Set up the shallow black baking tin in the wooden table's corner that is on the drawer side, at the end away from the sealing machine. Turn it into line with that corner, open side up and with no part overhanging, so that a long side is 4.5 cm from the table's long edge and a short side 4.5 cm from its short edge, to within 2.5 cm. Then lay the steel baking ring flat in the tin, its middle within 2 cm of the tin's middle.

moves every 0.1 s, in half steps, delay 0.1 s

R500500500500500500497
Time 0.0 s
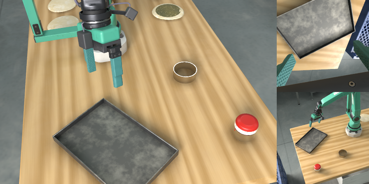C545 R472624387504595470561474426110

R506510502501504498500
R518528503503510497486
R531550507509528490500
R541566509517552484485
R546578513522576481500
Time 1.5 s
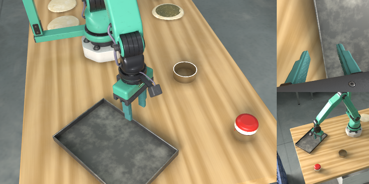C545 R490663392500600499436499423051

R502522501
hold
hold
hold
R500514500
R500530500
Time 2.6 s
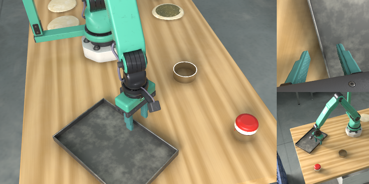C545 R490674392500600500432500427051

hold
hold
R500500500500500500460
R500500500500500500460
R500500500500500500460
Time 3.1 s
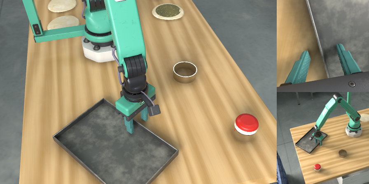C545 R490677392500600500432500427051

R500500500500500500460
R500500500500500500474
hold
R500496500
R500482500
R500466500
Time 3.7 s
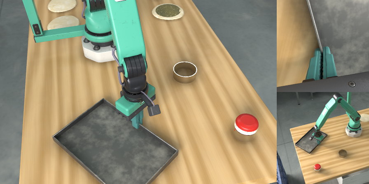C545 R490677392500600500432500427003

R500456500
R501458498
R500470500
hold
hold
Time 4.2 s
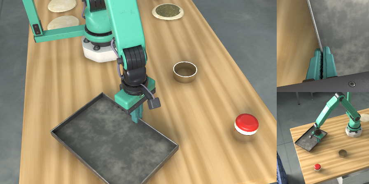C545 R490670392500600500432500427003

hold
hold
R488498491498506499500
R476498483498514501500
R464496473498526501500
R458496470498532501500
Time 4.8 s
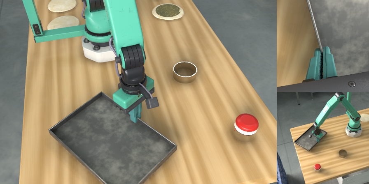C545 R489670391500600500430500429003

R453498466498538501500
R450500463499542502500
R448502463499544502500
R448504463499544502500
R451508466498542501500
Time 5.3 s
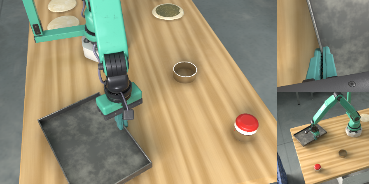C545 R479669384500600500413500451003

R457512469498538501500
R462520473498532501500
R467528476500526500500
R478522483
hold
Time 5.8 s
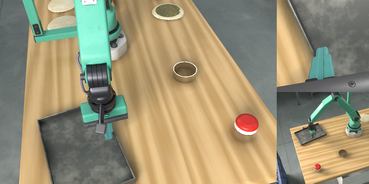C545 R470673378500600500403500475000

hold
hold
R503482503500498500520
R509466506500492500540
R521464516500484500540
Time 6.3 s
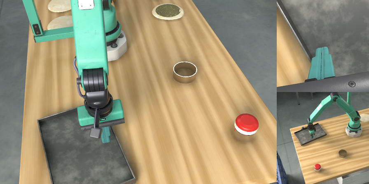C545 R469673377500600500402500478010

R529480522500476500524
R530510525502476501500
R524534519502480501500
R515548512500488500500
R507544506500494500500
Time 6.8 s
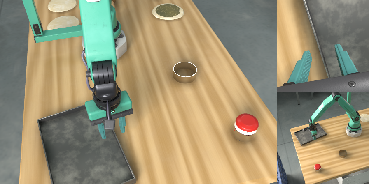C545 R474672381500600500407500464045

R504528501
R500514500500498500500
R500504500
R500500500500500500460
R500500500500500500460
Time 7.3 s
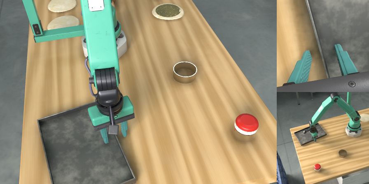C545 R474677381500600500408500462045

R500500500500500500460
R500500500500500500476
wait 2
R500496500
R500482500
R500466500
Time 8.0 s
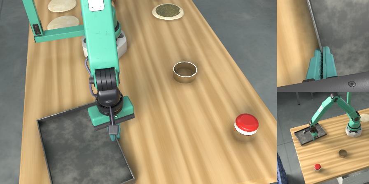C545 R474677381500600500408500462003

R500456500
R500458500
R500470500
hold
hold
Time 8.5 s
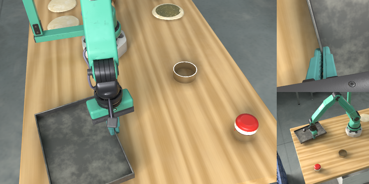C545 R474670382500600500407500462003

hold
hold
R492498492499506502500
R481498485499512502500
R473502478499518502500
R469510477498522501500
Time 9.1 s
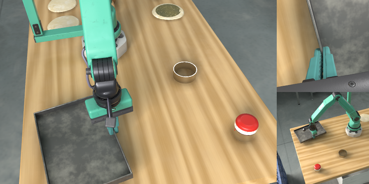C545 R473669381500600500407500464003

R472522480498522501500
R478532483498520501500
R487534488499512502500
R493534494502506501526
R499522498
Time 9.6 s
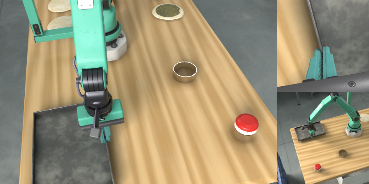C545 R468674377500600500402500478003

R500512500500502500500
R500504500
hold
hold
R500480500
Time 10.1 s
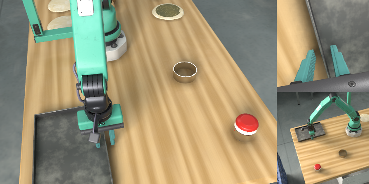C545 R468677376500600500402500480029

R499458502500500500503
R503426503498498499500
R511412513498496499513
R538418544494488500500
R565438580490480499512
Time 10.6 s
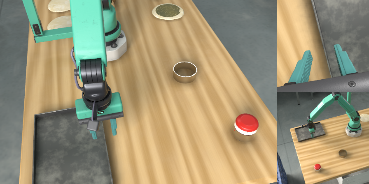C545 R469665377500600499402500478042

R587462607486472498500
R594476617482468497512
R598486620483464495500
R601492623483460495512
R603496624483458493500
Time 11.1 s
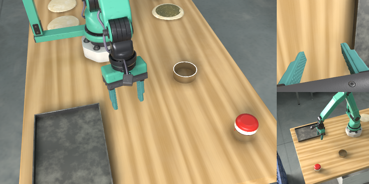C545 R487658399504599488409498458076

R605496624484454491512
R607498625484450491500
R609500625486448490510
R607504623487448488500
R605508618489448489507
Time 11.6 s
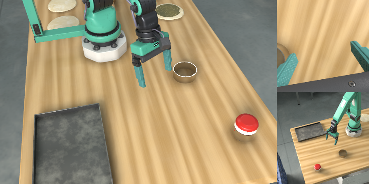C545 R507657424515597480429496430100

R597512607491452489500
R588516597494456490500
R575522581496464493500
R563528565497472495500
R550530545499480496500
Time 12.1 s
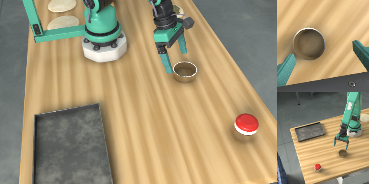C545 R525660444528594481454495411107

R536530528
R523522515501494498500
hold
hold
R501500502
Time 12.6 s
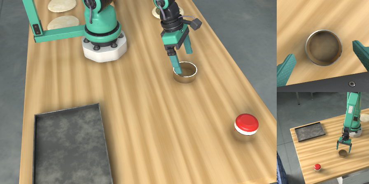C545 R531665448530594482460496408107

hold
hold
R498516499501500502500
R497532497
R499548496503502505500
R504552493
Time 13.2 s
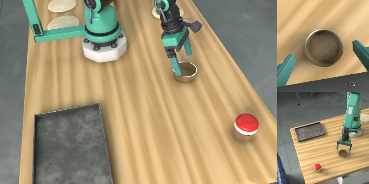C545 R531668448530594483460496408107

R508546492
R510536492
R507522496
hold
R500504500
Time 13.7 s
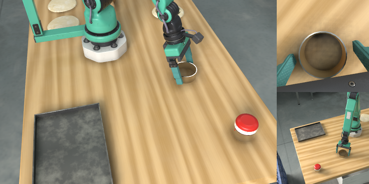C545 R532676447528595484460496409107

R500500500500500500460
R500500500500500500460
R500500500500500500460
R500500500500500500460
R500500500500500500490
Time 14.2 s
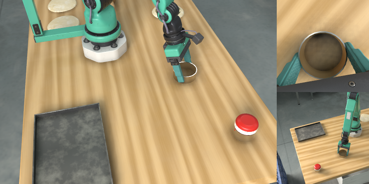C545 R532676447528595484460496409079

R500500500500500500490
R500498500500500500490
R500486500
R500472500
R500460500
R500454500
R500458500
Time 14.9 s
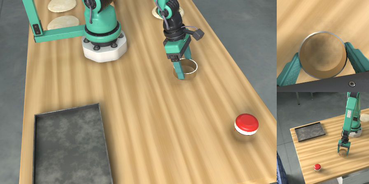C545 R532672447528595484460496409079

R500466500
R500480500
hold
hold
hold
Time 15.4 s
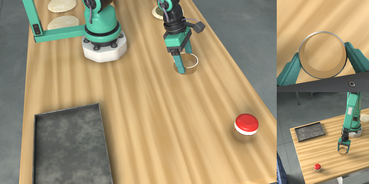C545 R532667447528595484460496409079

R485494486500506500500
R467490470500514500500
R443486449500526500500
R425482434500534500500
R412480420500540500500
R404478411500544500500
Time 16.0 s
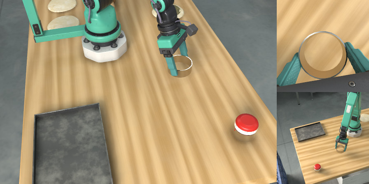C545 R525665441526595481449496414079

R399480408498546499500
R395482407498546499500
R393482406498546499500
R391484406500546500500
R390484403500546500500
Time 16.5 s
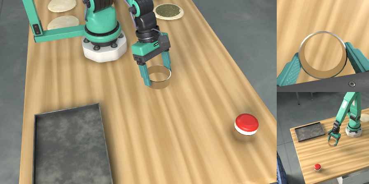C545 R505660423519594473424496435079

R388488403500546500500
R385490404498544499500
R385494404498542499500
R385496406498540499500
R387500405500538500500
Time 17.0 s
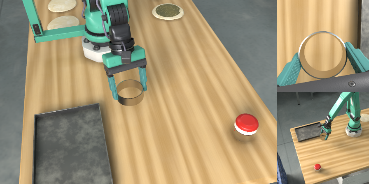C545 R484658404509594468408496462079

R387506407500534500500
R389514407498532499500
R390522410498530501500
R393530413498528501500
R403540422498524499500
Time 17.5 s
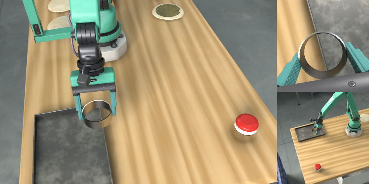C545 R462659385501594466401496486079

R417550432498518499500
R436556447498514499500
R452558462
R471554478500506500500
R484544489
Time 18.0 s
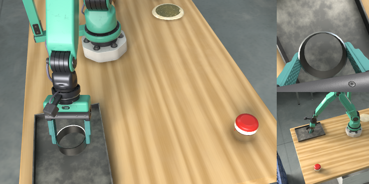C545 R446669371496594466400496500079

R493528494
hold
hold
hold
R500502500498500499531
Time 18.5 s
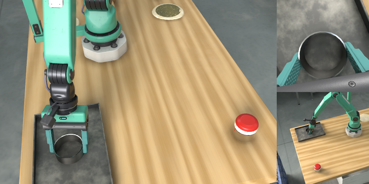C545 R444675370496594466400496501079

hold
hold
R499500502500500500500
R499496502
R500478506
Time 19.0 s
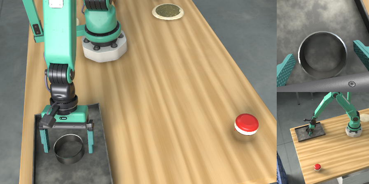C545 R444675370496594465400496501110

R503456513498500499500
R504430522487500503500
R504414530474500503500
R505408536464500505500
R505408541457500505500
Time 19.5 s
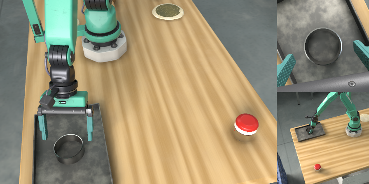C545 R444664373495590457400495502110

R505416543457500505500
R505424543461500506500
R504436538470500504500
R505446535479500502500
R504464524487500501500
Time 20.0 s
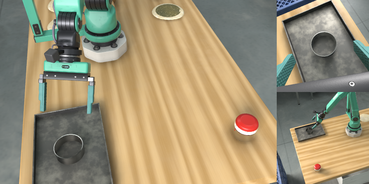C545 R445647382492575434400492504110

hold
hold
hold
hold
hold
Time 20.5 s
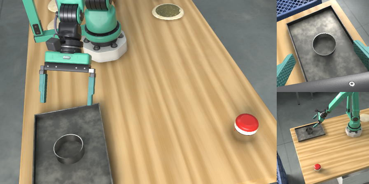C545 R446644384491572431400492504110

hold
hold
hold
hold
hold
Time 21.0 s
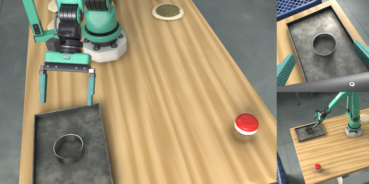C545 R446644384491572431400492504110

done
